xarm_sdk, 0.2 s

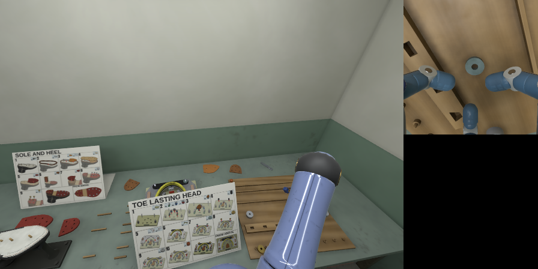R 405 -414 47, 0 1 -100, 53 -85 -1, 37, tips 0 -27 133, 23 13 132, -23 13 132. Base. Camera 28 136 807, 82 -14 -56, -16 -99 0
arm.set_servo_cartesian([404.5, -414.1, 47.3, -179.6, -0.1, 31.7])
arm.set_gripper_position(223)
arm.move_thumb(0.0, -27.4, 133.1)
arm.move_index(22.9, 12.8, 132.3)
arm.move_middle(-22.9, 12.8, 132.4)
base.move(0.0, 0.0, 0.0)

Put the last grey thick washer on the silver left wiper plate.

arm.set_servo_cartesian([405.8, -413.3, 45.7, -179.7, -0.1, 31.2])
arm.set_gripper_position(225)
arm.move_thumb(0.0, -26.6, 132.8)
arm.move_index(23.4, 12.9, 132.5)
arm.move_middle(-23.4, 12.9, 132.6)
base.move(0.0, -0.1, 0.0)
